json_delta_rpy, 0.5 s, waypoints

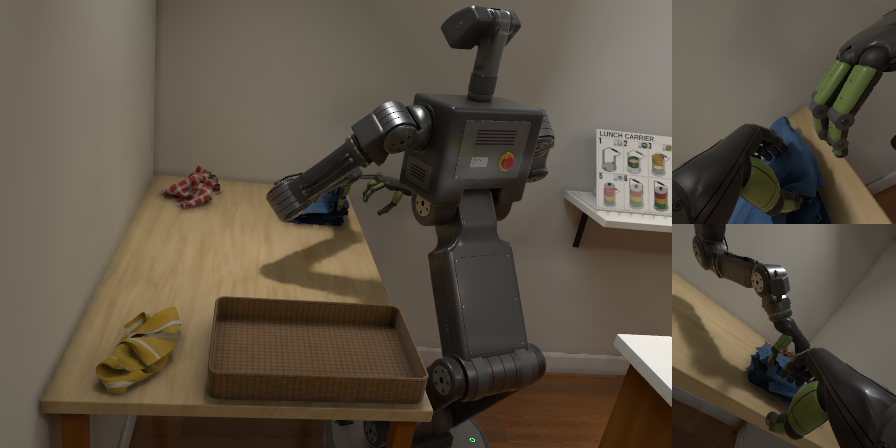R 401 10 73, 23 57 -79, 30 73 61, 52, tips 15 13 124, 21 80 126, 4 80 125, -13 81 122, -27 83 109. L 469 107 68, 32 -9 -94, -90 27 -33, 58, tips 16 -11 124, 21 -84 125, 4 -84 125, -13 -85 122, -28 -87 109. Base. Camera -1130 977 722, 81 -45 -38, -43 -89 13

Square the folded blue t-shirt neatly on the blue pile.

{"right": {"position": {"x": -0.2, "y": -0.3, "z": 0.1}, "thumb": {"thumb_x": 0.1, "thumb_y": 0.1, "thumb_z": 0.0}, "index": {"index_x": 0.0, "index_y": 0.2, "index_z": 0.0}, "middle": {"middle_x": 0.0, "middle_y": 0.6, "middle_z": 0.1}, "ring": {"ring_x": 0.0, "ring_y": 0.2, "ring_z": 0.0}, "little": {"little_x": -0.5, "little_y": -0.3, "little_z": -0.1}}, "left": {"position": {"x": 0.2, "y": 2.0, "z": -1.2}, "rotation": {"roll": 0.2, "pitch": -0.2, "yaw": 0.0}, "grip": 0.65, "thumb": {"thumb_x": -3.6, "thumb_y": 3.9, "thumb_z": 0.1}, "index": {"index_x": 0.0, "index_y": -0.2, "index_z": 0.0}, "middle": {"middle_x": 0.0, "middle_y": -0.2, "middle_z": 0.0}, "ring": {"ring_x": 0.0, "ring_y": -0.2, "ring_z": 0.0}, "little": {"little_x": -0.2, "little_y": -0.1, "little_z": 0.1}}}
